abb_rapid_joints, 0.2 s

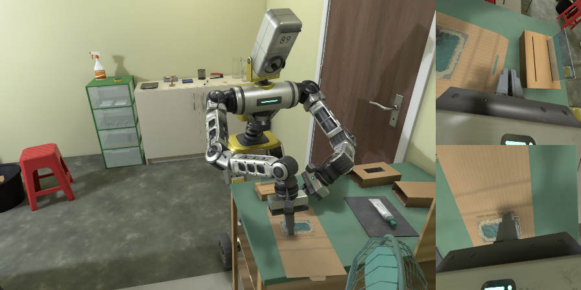R joints 63 15 -46 62 -134 94 41, 603 -143 15, 19 6 -98, -18 -98 -10, 0. L joints 54 10 -50 71 -94 84 -55, 465 -58 16, -24 -67 -70, -97 22 12, 5. Torso joints 339. Base. Camera 1185 -508 638, -87 22 -44, 26 96 -4
T_ROB_R: MoveAbsJ [63.0,15.1,-45.7,62.1,-134.1,94.3,41.2], vmax, fine, tool0;
T_ROB_R: g_MoveTo 0.0;
T_ROB_L: MoveAbsJ [53.9,10.3,-49.7,71.0,-93.8,84.1,-55.0], vmax, fine, tool0;
T_ROB_L: g_MoveTo 4.6;
Set_torso [339.0];
Set_base [0.0,0.0,0.0];

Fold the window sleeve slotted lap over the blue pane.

T_ROB_R: MoveAbsJ [62.2,14.7,-46.1,60.4,-134.3,92.9,40.6], vmax, fine, tool0;
T_ROB_R: g_MoveTo 0.3;
T_ROB_L: MoveAbsJ [54.9,9.3,-49.7,68.3,-93.7,84.2,-56.1], vmax, fine, tool0;
T_ROB_L: g_MoveTo 7.5;
Set_torso [338.1];
Set_base [0.1,-0.1,0.0];
